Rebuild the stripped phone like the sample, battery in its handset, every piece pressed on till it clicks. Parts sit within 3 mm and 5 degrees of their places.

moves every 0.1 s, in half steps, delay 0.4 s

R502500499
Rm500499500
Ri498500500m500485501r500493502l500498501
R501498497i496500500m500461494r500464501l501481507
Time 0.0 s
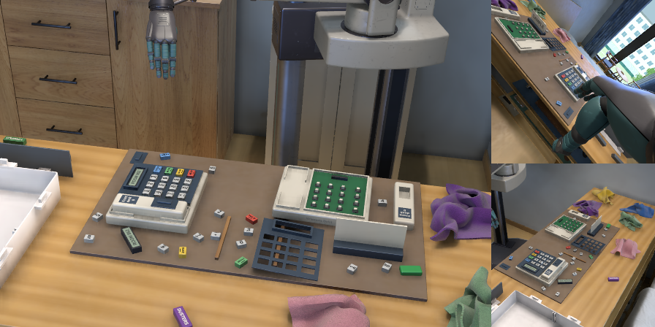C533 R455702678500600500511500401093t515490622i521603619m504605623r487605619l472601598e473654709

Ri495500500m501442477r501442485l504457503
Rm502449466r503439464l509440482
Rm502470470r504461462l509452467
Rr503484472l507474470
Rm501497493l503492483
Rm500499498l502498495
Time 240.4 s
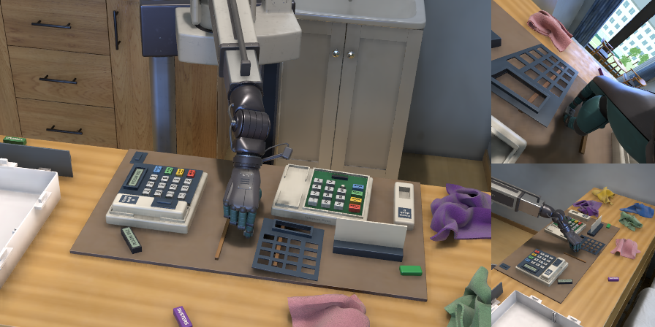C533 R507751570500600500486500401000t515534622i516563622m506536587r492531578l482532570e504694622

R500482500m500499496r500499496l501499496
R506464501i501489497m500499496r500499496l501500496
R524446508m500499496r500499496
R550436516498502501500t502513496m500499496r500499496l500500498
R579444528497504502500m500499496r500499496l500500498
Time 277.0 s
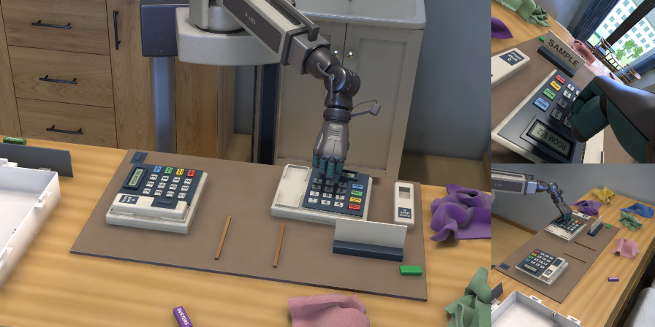C533 R558740604500600500478500402000t522545580i518549619m506536587r491532578l481532571e547684652

hold
hold
R498510497i500501500
R498518497i500502501
R498518497
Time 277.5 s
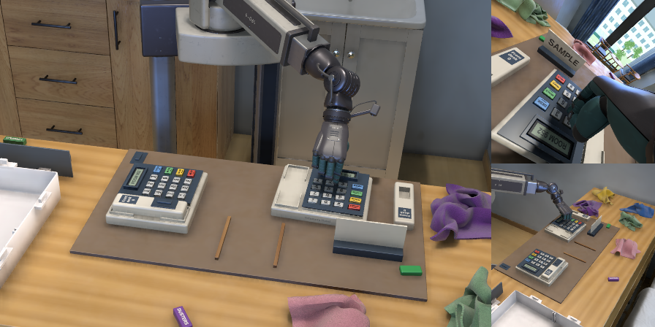C533 R558740605500600500478500402000t522545580i518549619m506536587r491532578l481532571e546685653

R499516498
R497516499
R497520499502500499500
hold
Ri499502501
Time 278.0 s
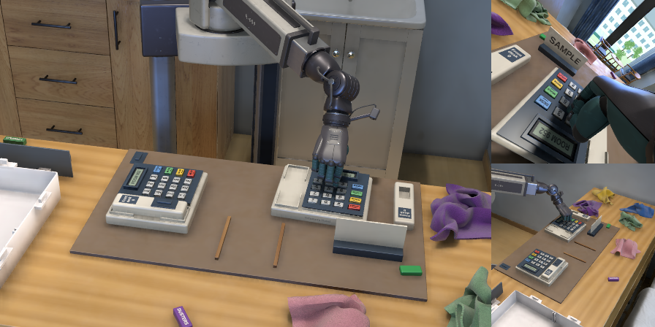C533 R558743604500600500478500402000t522545580i518549619m506536587r491532578l481532571e547687652

Ri499503501
hold
Ri499504501
R499522503
R499524503
Ri499503501
Ri499504502
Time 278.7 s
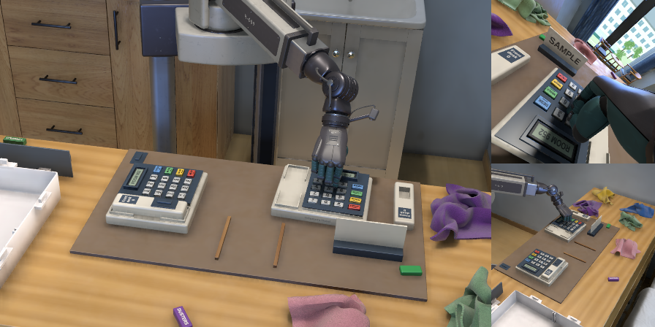C533 R558743604501600499478499402000t522545580i518547618m506536587r491532578l481532571e546687652

hold
Ri499503501
R498520501i499504501
R498510501i499505501
R499496503
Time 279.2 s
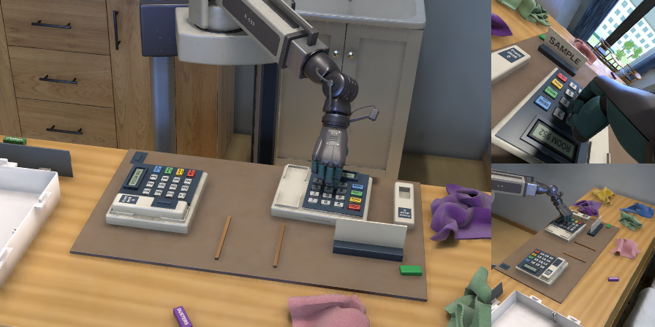C533 R558743604501600499478499402000t522545580i518548619m506536587r491532578l481532571e546687652

R498484501i499505502
R497476499
R497484499i500499500
Ri501496499
hold
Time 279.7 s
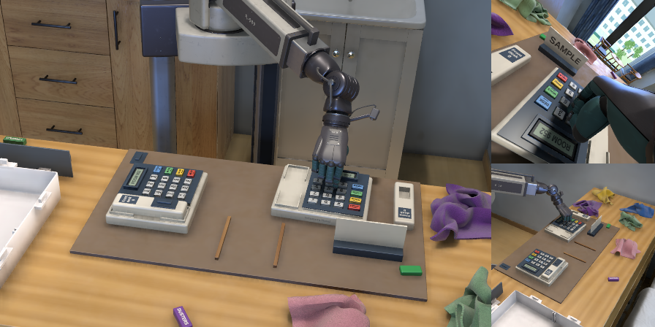C533 R558742604501600500478500402000t522545580i517552619m506536587r491532578l481532571e546687652

hold
Rt499500502i499502501
Rt499498513i498516503
Rt496480534i497535503
Rt494458539i498545499l501500500
Rt495448527i500537496
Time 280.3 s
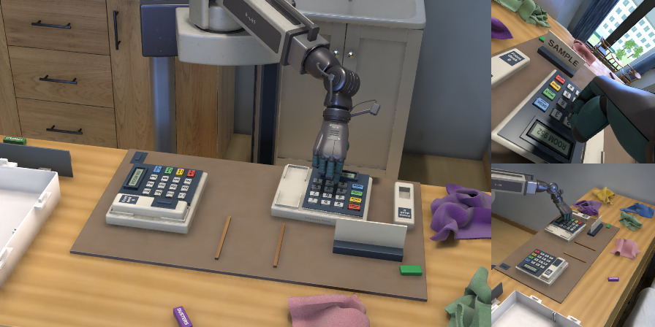C533 R558740604500600500478500402000t522545580i518550619m506536587r491532578l481532571e546684652

Rt498466510
Rt499481501l501500500
Rt499493499
hold
R503492493500496500500t500504500i500498501
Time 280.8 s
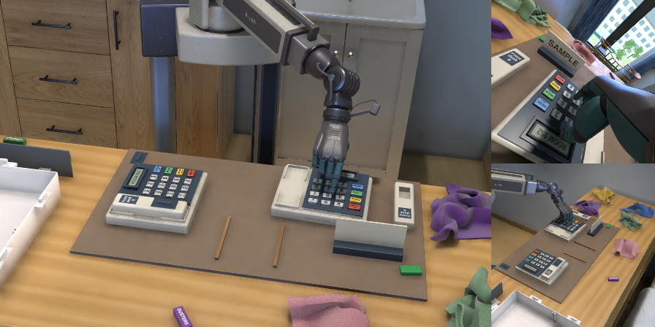C533 R558740604500600500478500402041t516509622i515595621m506536587r491532578l481532571e546684652

R511480488500488500500t500508500i499495502
R529474479500474500500t500511500i499492502
R552476467500456500500t500511500i500490503
R571480460499440498500t500511500i500490502
R580486459499430498500t500510500i500492502
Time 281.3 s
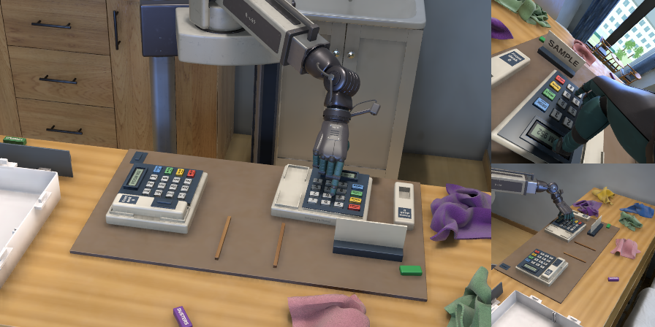C533 R558739604500600500479500402063t515491622i516603619m506536587r491532578l481532571e546684652

R584492464499424498500t500505500i500492501
R580496473499422498500t500499500i500498501
R574498482499424498500t500499500i500497501
R564500488501424497500i500498500
R553504495501426497500t500502500
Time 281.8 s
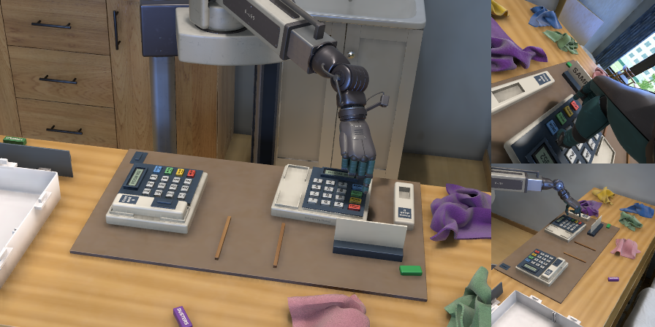C533 R573733596500600500522500403039t515508622i515589622m506536587r491532578l481532571e550679643

R545506500501428497500t500500499i500498500
R533508503501436497500t500506499i500493500m500500498r500499498l501500498
R522512505502446499500t500502500i499500500m500500499r500499500l501500500
R512518504502460499500
R506522501502476499500i500503500m500500501r500500501
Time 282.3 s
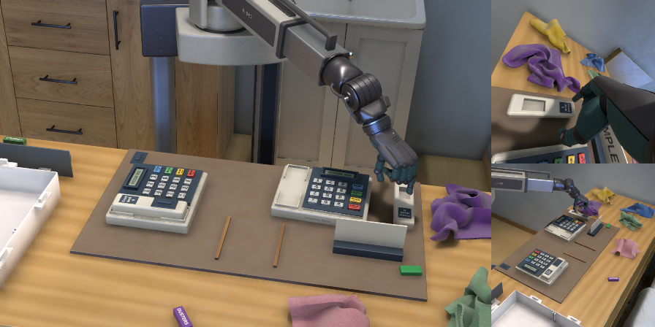C533 R592733592500600500580500440036t515509622i515584623m506536587r491532578l481532571e555679627

R501518502502488499500i500501500
R500510500
hold
hold
hold
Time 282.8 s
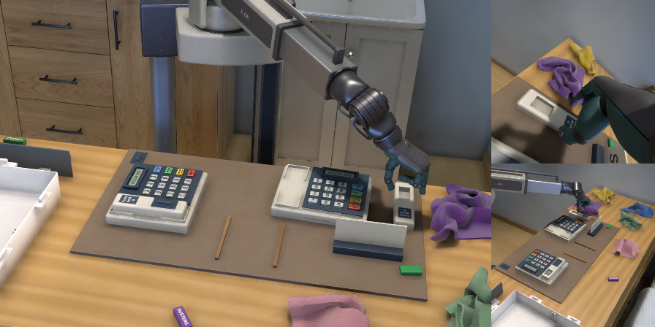C533 R598737593500600500598500480032t515512622i515583623m506536586r492531578l482532571e558683616

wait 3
R498510504
R498522508498500501500
R499530510
R498532508
R497530502
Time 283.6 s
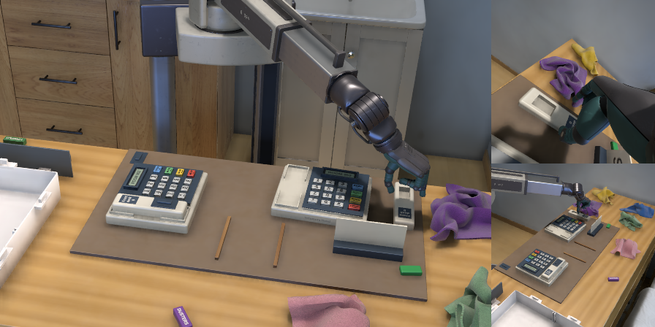C533 R599738593501600500598500481033t515512622i515583623m506536587r492531578l482532571e558684616

R497526499t500502500i500497500
R499518498t500505500i500494500
R499510498
Ri500494500
Ri500495500
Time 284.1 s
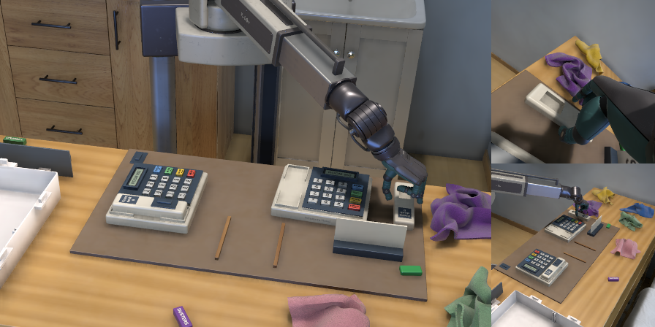C533 R599746595500600500598500482033t515512622i515583623m506536587r492531578l482532571e558690618

Rt500501500i500495500
Rt500502500i500501500
Rt500503500i500502500
hold
Rt500505500
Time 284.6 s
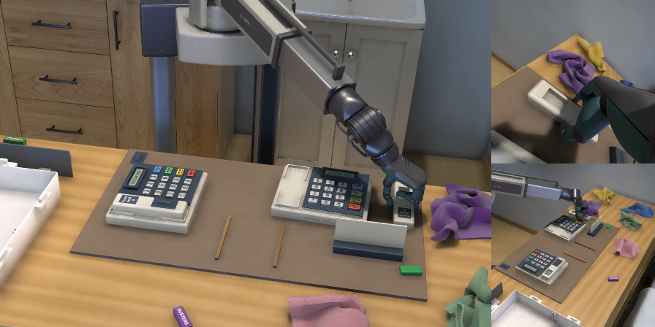C533 R599748595500600500598500482024t515517622i515576623m506536587r492531578l482532571e558693618

Rt500505500
Rt500503499i500496500r500500499
Rt501509498i501488499m500499497r500499497l501500498
R499496498t501515496i502481498m500498496r500499496l502499496
R499480498t501518495i502481497m500498496r500499496
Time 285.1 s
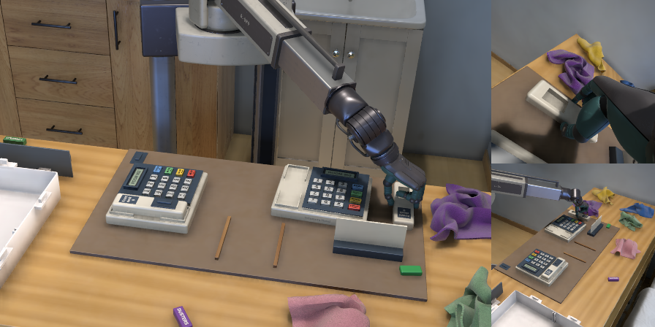C533 R599748595500600500598500481021t515520622i515577623m506536587r492531578l482532571e558693618

R498460497500504500500t502520495i502481497m500498496r500499496l502499496
R494436487500514500500i502481497m500498496r500499496l502499496
R491420478500526500500m500499496r500499496l501499496
R484426463500542500500m500499496r500499496l501499496
R478444455500554500500m500499496r500499496l501500497
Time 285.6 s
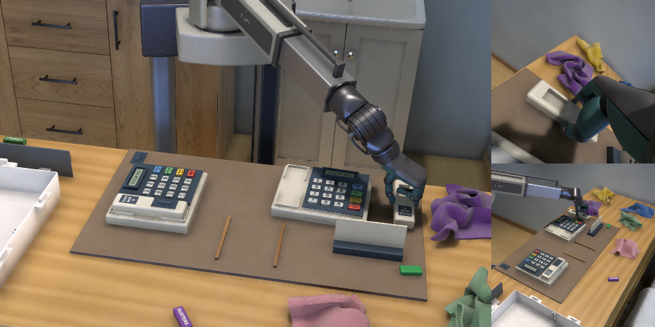C533 R599746595500600500598500481018t515521622i516574623m506534583r492530575l483531567e558691618

R472460452499558498500m500499496r500499496
R467470455499558498500m500499496r500499496l501501498
R462480458500558500500m500499496r500499496
R457486461500560500500
R451492464500560500500m500500497r500500497l500501499
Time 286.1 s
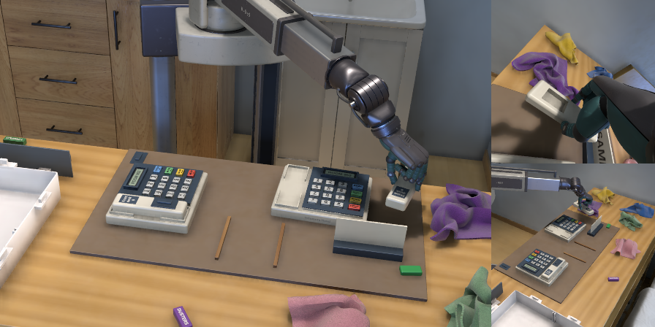C533 R595728586500600500586500448017t515521622i516575623m507532577r492529570l484530561e557677619

R447496469498560501500
R445498476498560501500
R441498481500560500500m500501498r499501498l500500499
R438500487501560502500
R436502493501560502500
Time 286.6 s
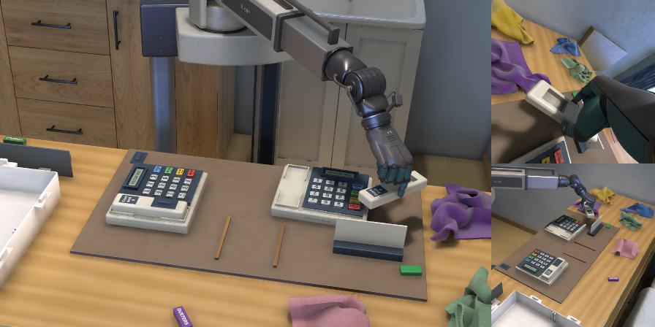C533 R584724576501600501546500411017t515521622i516575623m507531572r492528566l483531558e555672620

R436502500499560503500
R435502506499560503500
R435502513501560502500
R436502519501560502500
R438502525501560502500
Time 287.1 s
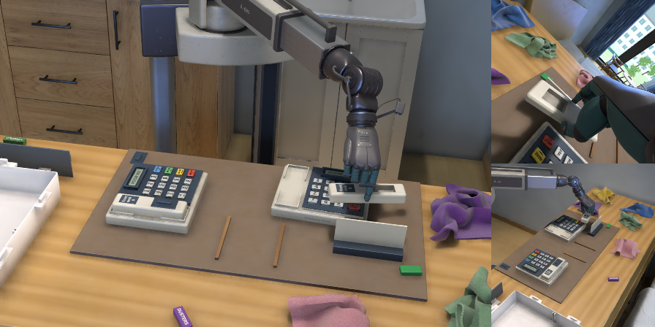C533 R568724573501600500492500400017t515521622i516575623m507532569r492529564l483531556e554672622

R442502532501558502500
R445504537501558502500
R448504542503560501500
R453506546503560501500
R457506548503560501500
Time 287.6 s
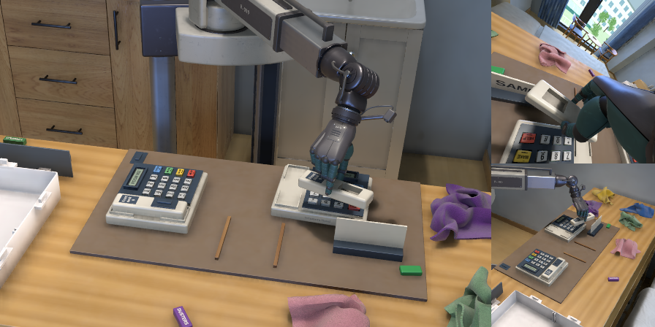C533 R550724578501600499437500423017t515521622i516575623m507532569r492529564l483531556e552672624

R462508552503560501500
R467512556503558501500
R472518560504560502500
R479522561504560502500
R488532555503554501500
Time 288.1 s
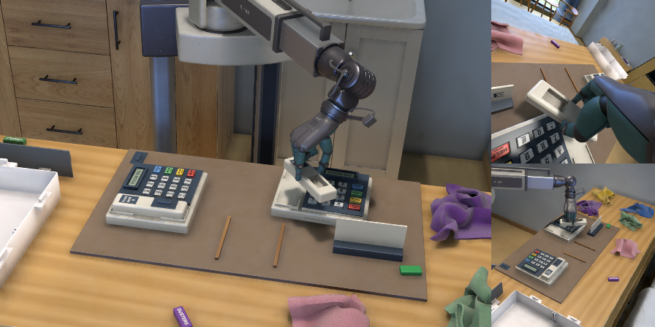C533 R539725589501600499407501462017t515521622i516575623m507532569r492529564l483531556e551672626

R492540548504544500500
R496542531504528500500
R498534515502514499500
R499520506
R497506499
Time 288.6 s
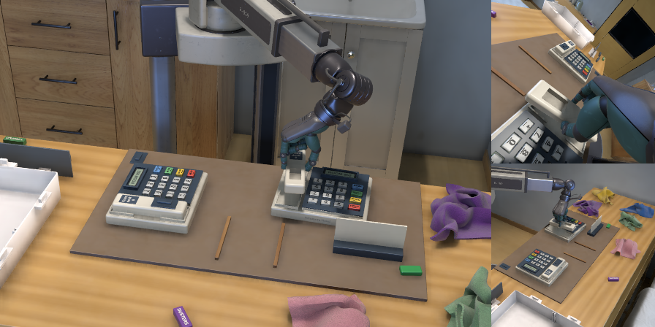C533 R534732606500600499401500517017t515521622i516575623m507532569r492529564l483531556e550678627

hold
hold
hold
hold
hold
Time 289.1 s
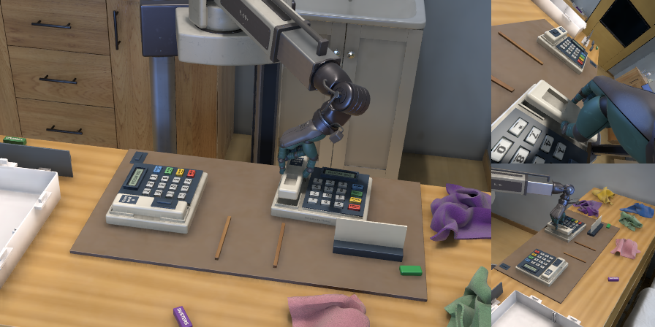C533 R534737608500600499403500523017t515521622i516575623m507532569r492529564l483531556e550682627

R500502500503502501500
R499504503504502502500
R498508501504502502500
R497510499
R497510499
R497508499
R499508498
R499506498t503519495i501481497r500500498
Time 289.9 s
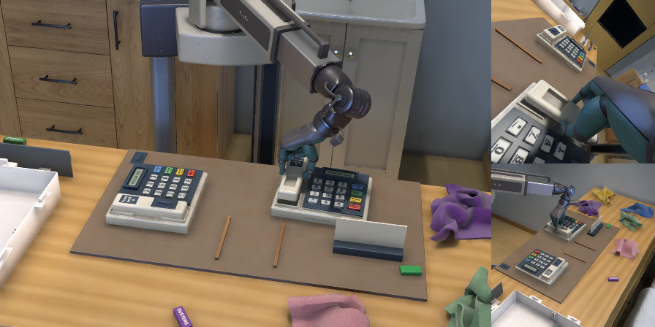C533 R534738608499600502403498524017t515521622i516575623m507532569r492529564l483531556e550684626

R499506498
R497506499
R497504499
R497502499
R499502498
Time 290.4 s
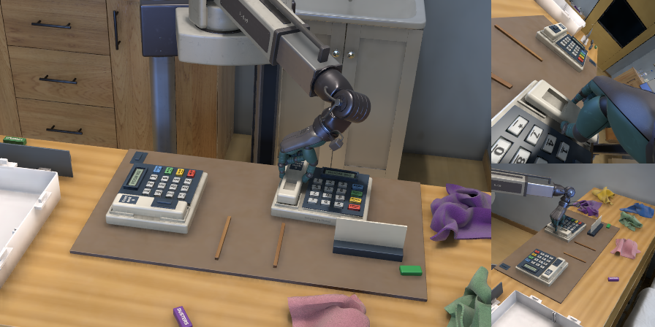C533 R534740608499600502403498524017t515521622i515574623m507532569r492529564l483531556e550686626

R499502498
hold
hold
Rt501511498i501489499r500500499
Rt500501500i500499500r500500499
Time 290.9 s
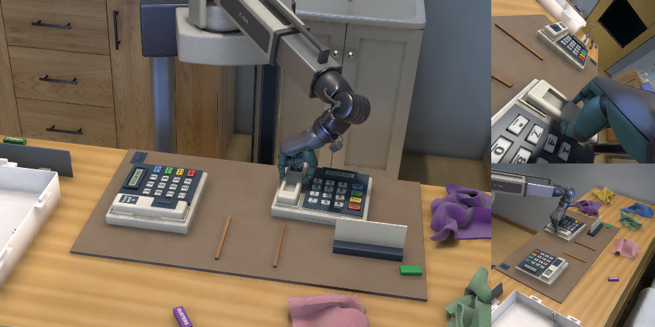C533 R534741608499600502403498524017t515521622i515574623m507532569r492528564l483531556e550687626

Rt500499500i500501500r499500500
Rr499500500
Rt500499500i500501500r500500499
Rr500500499
Rt500496500i500504500
Rt500493500i500506500m500501508r500500504l500499505
Rt500495500i500505500m500502509r500502509l500500509
Ri500502500m500502509
Rm500501504r500501504l500502508
Rm500501503r499501503
Rm500501503r499501503l500502505
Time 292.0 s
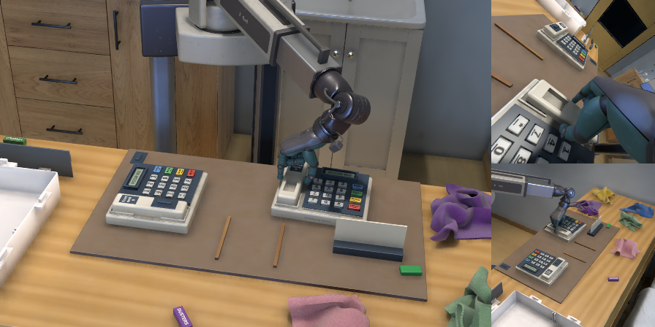C533 R534741608499600502403498524029t515514622i515582623m507533575r492529568l482530560e550687626

Rm500501503r499501503l500501503
Rm500501503r500501503
R497498499t500498500i500502500m500501503l500500502
R497494499m500501503r500500501
R499486498
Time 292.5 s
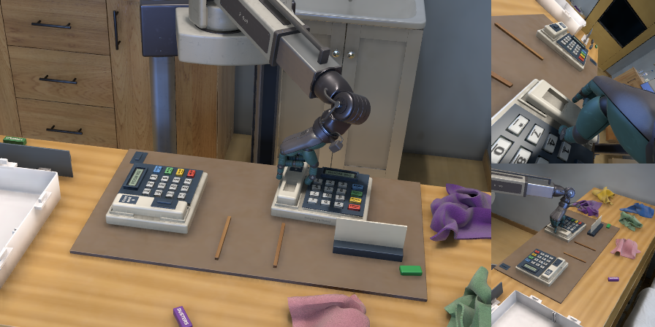C533 R534741608499600502403498524030t515513622i515582623m507535581r491531576l482532569e550687626

R499474498m499501502
R499464498t500502500i500498500m499500502
R497458499t500506499i500496500m500500501r500500499
R496462498t500501500i501500500m500500501
R496480498i500501500
Rt500498500i500501500
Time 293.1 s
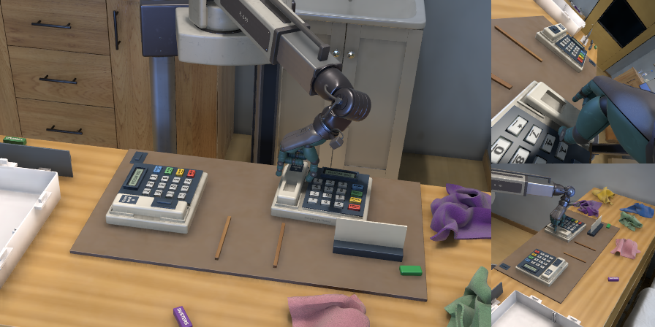C533 R534738608499600502403499524034t515511622i515584623m507536585r491532578l481532570e550684626

R499500498
hold
B500502500
B499508500
B497518500
B495528500
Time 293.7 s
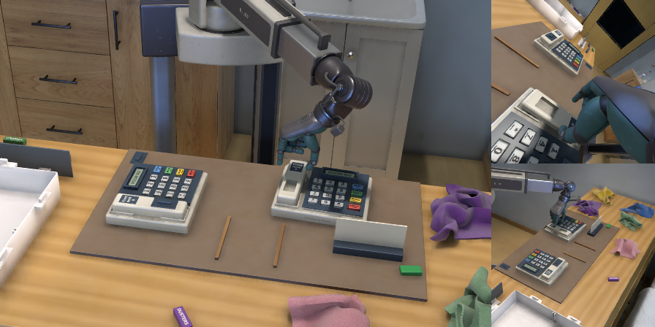C533 R534731608499600502403498524031t515513622i515582623m506536587r491532578l481532570e550678626

B493536500
B492543500
B491548500
B491551500
B490552500
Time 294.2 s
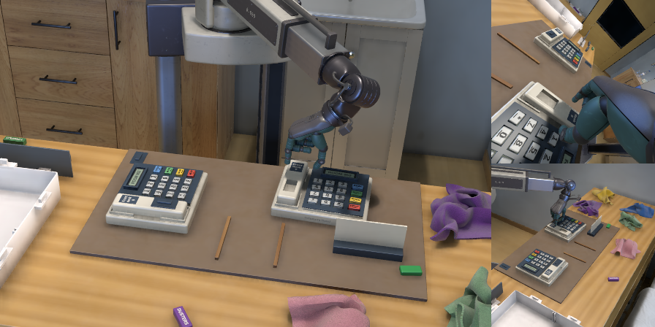C533 R540731610499600502403499524031t515513622i515582623m506536587r491532578l481532570e557678628

B491551500
B491548500
B492542500
B494535500
B495527500
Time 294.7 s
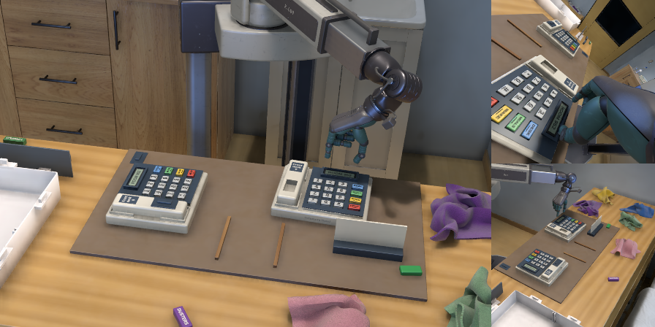C533 R566731618499600502403498524031t515513622i515582623m506536587r491532578l481532570e582678636

B497519500
hold
hold
hold
hold
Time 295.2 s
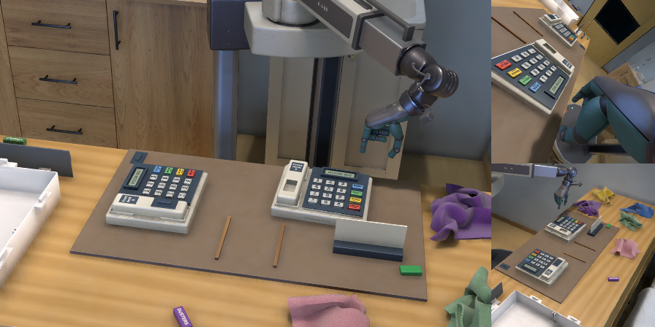C533 R586731625499600502403498524031t515513622i515582623m506536587r491532578l481532570e602678642

hold
hold
hold
hold
R494490483500492500500t500503500i500496500
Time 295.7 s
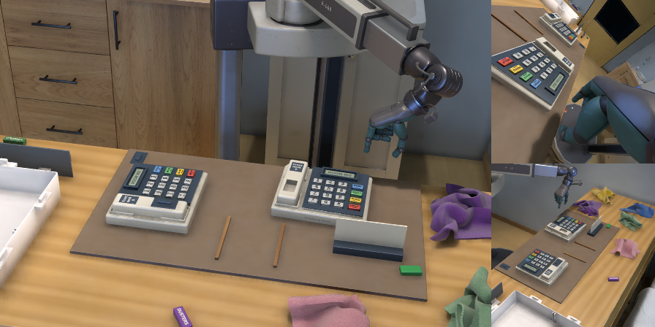C533 R588731625499600502403499524031t515513622i515582623m506536587r491532578l481532570e604678643

R492482460500482500500t500506500i500494500
R486480426500466500500t500509500
R482486397499452498500t500502500i500495500
R482490379499440498500i500495500
R488492368497432499500t500499500
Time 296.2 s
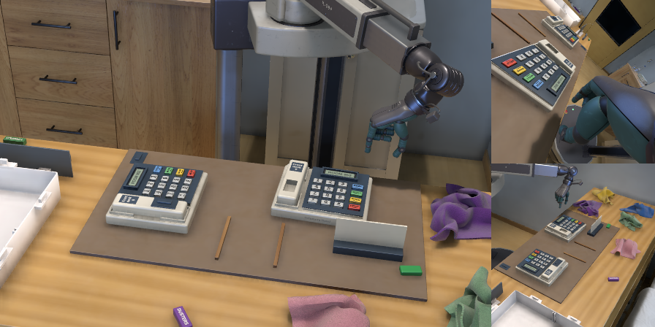C533 R588730623499600502402498520029t515514622i515580623m506536587r491532578l481532570e604678642

R492494361497428499500t500501500
R498496362497426499500t500503500
R504498360497422499500t500502500i500498500
R510500366496422498500t500506499i500493499m500499498r500499498l501500499
R514500373496420498500t500502500i499501500m500500501r500499500l501501500
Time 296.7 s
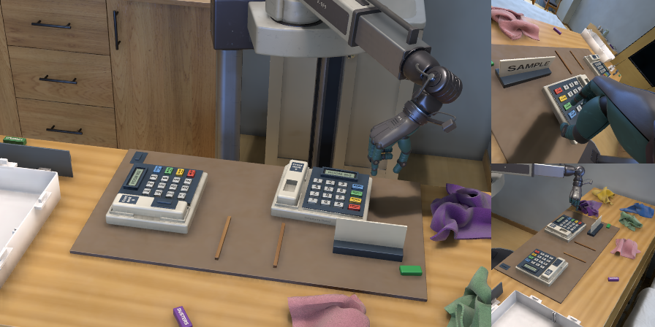C533 R584727593499600502405500470021t515518622i516573623m506536587r491532578l481532570e601674629

R518500382496418498500m500500501
R517510397496418498500m500501501
R514522413498426497500l500500501
R512544436498440497500
R509560461498460497500r500500499
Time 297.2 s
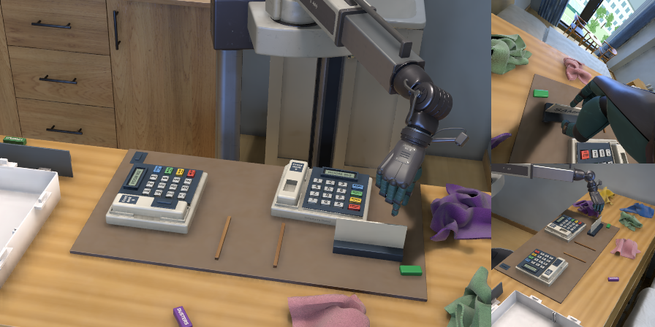C533 R587726558499600502448501415015t515523622i515570623m506536586r491531578l482532570e592674609

R503558482498478497500
R501542494
R500522500499498498500
hold
R498502501500500500500
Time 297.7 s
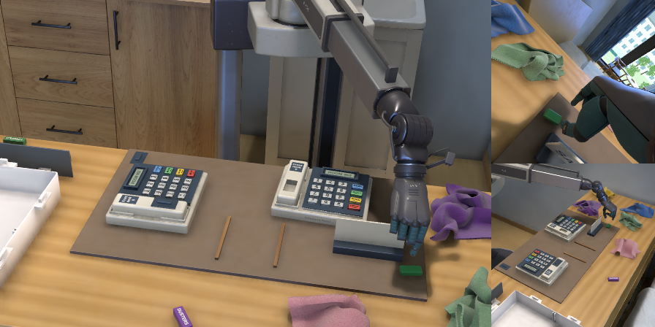C533 R590737540500600501499501400018t515522622i515573623m506537587r491531578l482532570e582681592

hold
hold
R499498498
hold
hold
hold
